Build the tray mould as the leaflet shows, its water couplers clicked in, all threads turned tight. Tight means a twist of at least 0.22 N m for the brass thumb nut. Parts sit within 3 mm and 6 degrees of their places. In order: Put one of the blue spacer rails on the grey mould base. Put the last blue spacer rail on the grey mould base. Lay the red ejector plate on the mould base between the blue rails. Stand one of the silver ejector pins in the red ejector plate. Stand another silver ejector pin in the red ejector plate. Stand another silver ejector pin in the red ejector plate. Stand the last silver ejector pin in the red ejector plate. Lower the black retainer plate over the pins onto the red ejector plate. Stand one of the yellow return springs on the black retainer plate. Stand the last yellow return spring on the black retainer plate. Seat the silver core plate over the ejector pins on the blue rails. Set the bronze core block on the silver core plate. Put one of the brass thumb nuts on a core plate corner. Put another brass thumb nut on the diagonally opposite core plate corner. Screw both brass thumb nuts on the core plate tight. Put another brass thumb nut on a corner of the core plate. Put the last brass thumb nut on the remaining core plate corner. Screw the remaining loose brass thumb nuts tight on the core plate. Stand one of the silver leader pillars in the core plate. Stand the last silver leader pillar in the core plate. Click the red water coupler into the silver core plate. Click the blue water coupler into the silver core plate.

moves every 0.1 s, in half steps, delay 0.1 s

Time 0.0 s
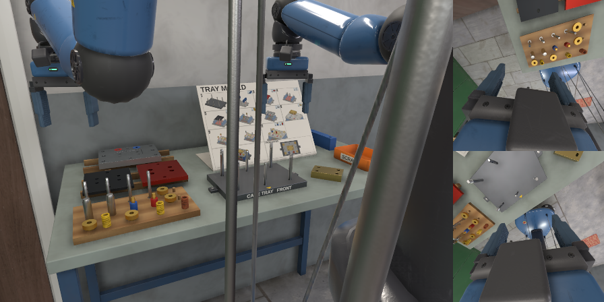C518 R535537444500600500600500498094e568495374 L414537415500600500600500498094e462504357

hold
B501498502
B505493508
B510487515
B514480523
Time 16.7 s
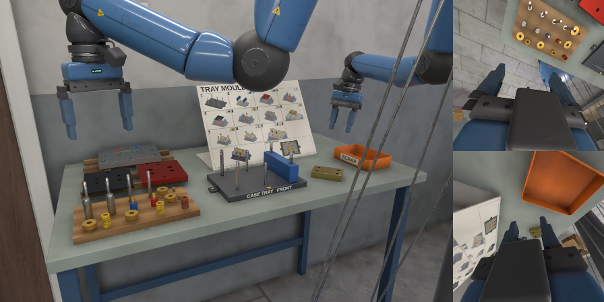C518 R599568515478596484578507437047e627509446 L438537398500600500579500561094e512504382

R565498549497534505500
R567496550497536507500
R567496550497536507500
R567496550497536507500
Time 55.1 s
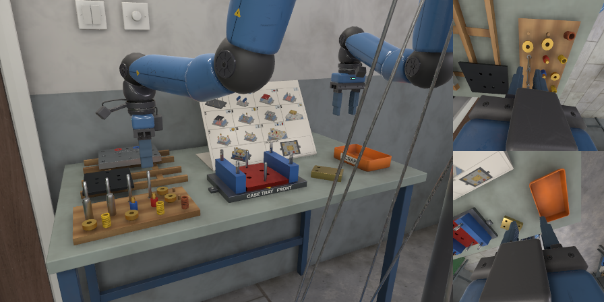C518 R597551506500600499598500518047e611509429 L448568437500600500528500404024e506504382

R500500500
hold
L501504498
L501524498
L504544497
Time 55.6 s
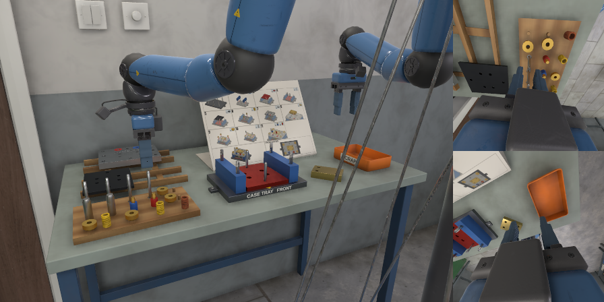C518 R597551506500600499598500518047e611509429 L447569437500600500528500404024e506504382

L503546499
L500538500500500500476
L500522500
L500508500
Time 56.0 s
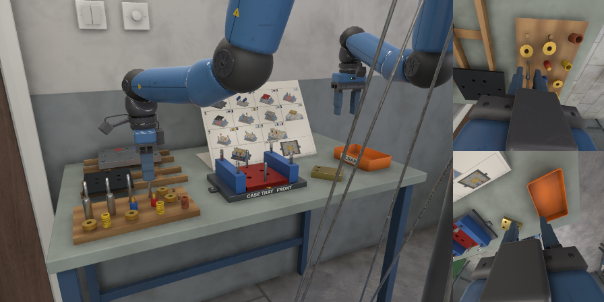C518 R597552506500600499598500518047e611509429 L448578436500600500528500404024e505504383

hold
hold
hold
hold
L502470501
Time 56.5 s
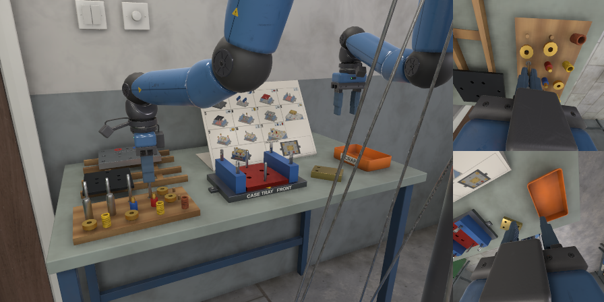C518 R597552506500600499598500518047e611509429 L448579436500600500528500404007e505504383

L506440501
L522430509
L544434519
L567448532
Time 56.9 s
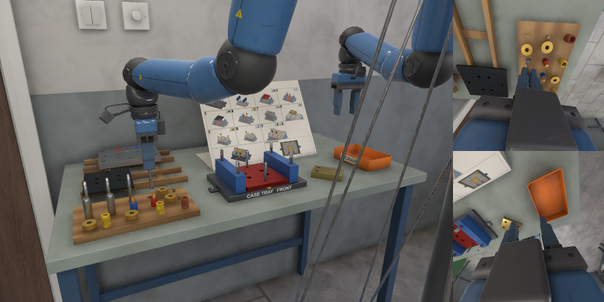C518 R597551506500600499598500518047e611509429 L451567438500600500528500404007e509505381

L585466539
L592482545
L594492544
L596498544
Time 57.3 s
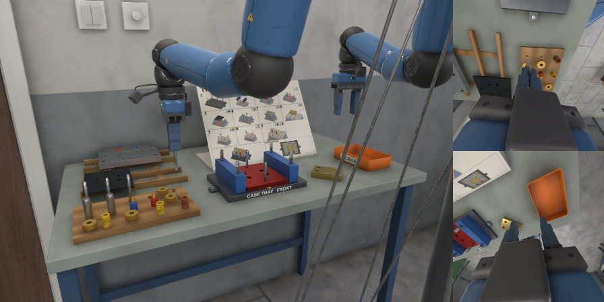C518 R597552506500600499598500518047e611509429 L467561445500600500528500404007e514506380

L596500544
L594500544501502498500
L596500544
L595500546
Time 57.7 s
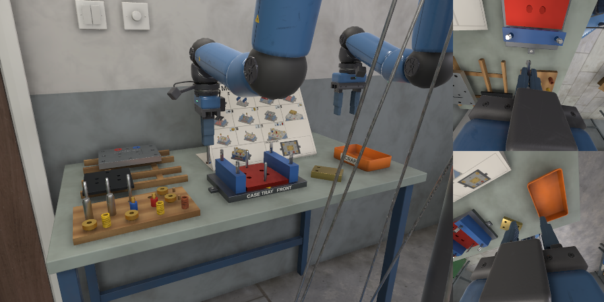C518 R597551506500600499598500518047e611509429 L488560455500600500528500404007e519507381

L595500546
L595504546
L594510545
L584522538
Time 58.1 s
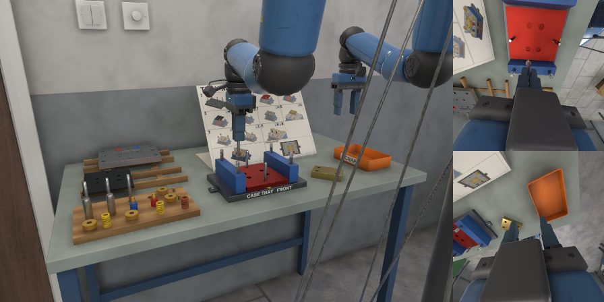C518 R597551506500600499598500518047e611509429 L509561465500600500528500404007e523506386

L570532534
L543538521
L518536509
L504524502
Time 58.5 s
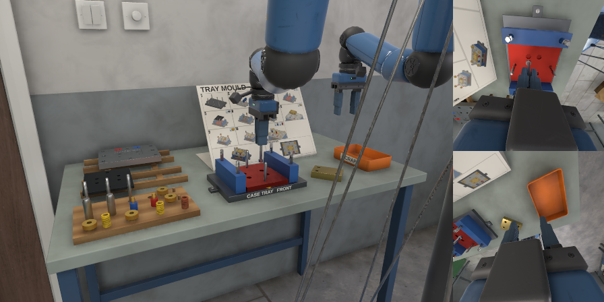C518 R597552506500600499598500518047e611509429 L524567472500600500528500404007e526504392

hold
hold
hold
L500508500
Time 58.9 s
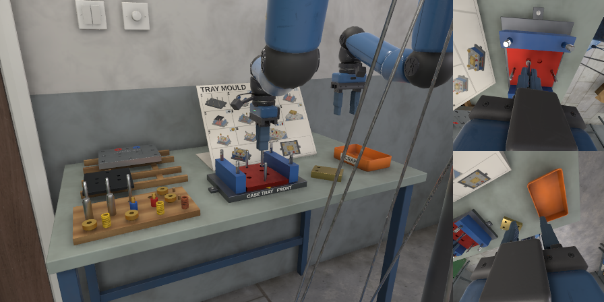C518 R597551506500600499598500518047e611509429 L525570472501600500528500404007e526504393

L500518500
L500522500
L500522500
L500514500
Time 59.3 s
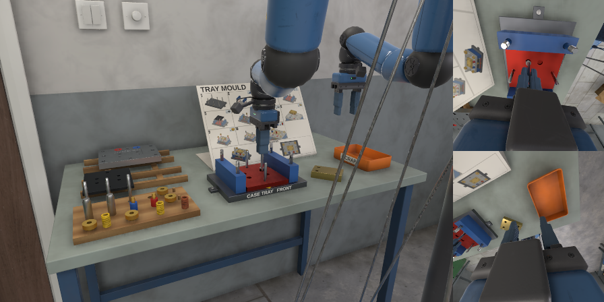C518 R597552506500600499598500518047e611509429 L525574472500600500528500404007e526504393

hold
hold
L501498498500502500513
hold
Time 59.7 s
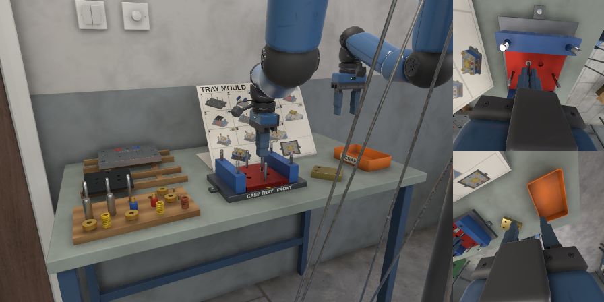C518 R597552506500600499598500518047e611509429 L525576472500600500527500404007e526504393

L500498500
hold
hold
hold
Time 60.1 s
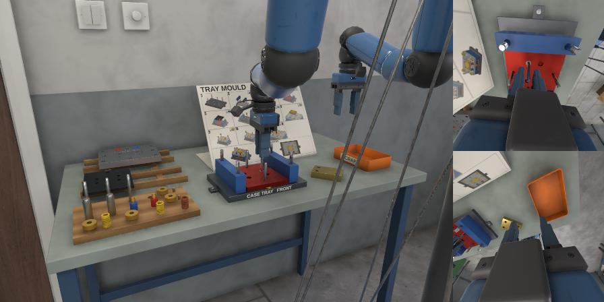C518 R597551506500600499598500518047e611509429 L525575472500600500527500404020e526504393

hold
hold
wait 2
L500468500
L496440498
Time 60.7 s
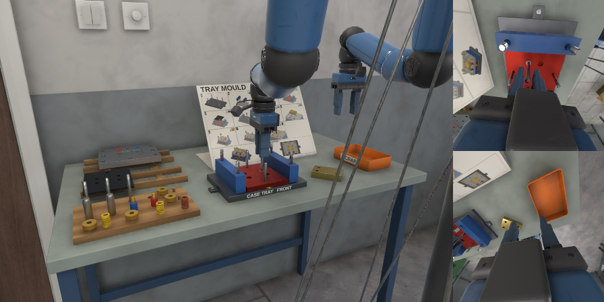C518 R597552506500600499598500518047e611509429 L525575472500600500527500404020e526504393

L482432491500498500500
L465440481500498500504
L438456468500498500500
L414470458499496502500
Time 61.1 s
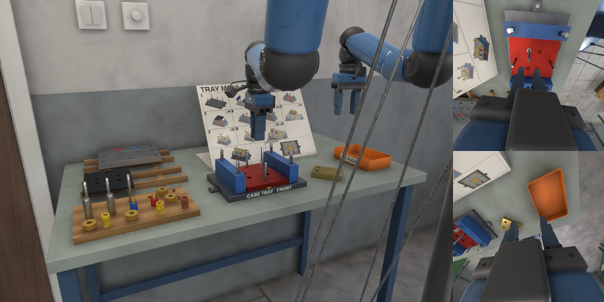C518 R597552506500600499598500518047e611509429 L519561469500600501528501404020e525505390

L404484456
L400492454500496500500
L401498452500496500500
L403500453499496502500
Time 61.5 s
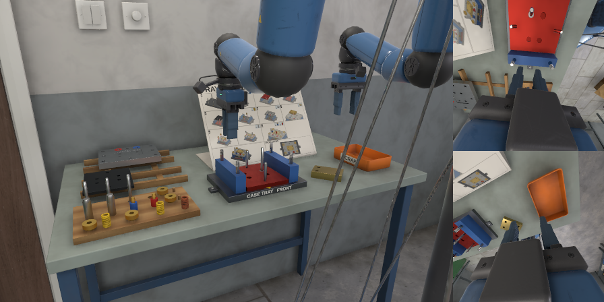C518 R597551506500600499598500518047e611509429 L498557460501600501531501405024e521506384

L403500453497496501500
L403500453499496502500
L400500454499496502500
L400500454499496502500
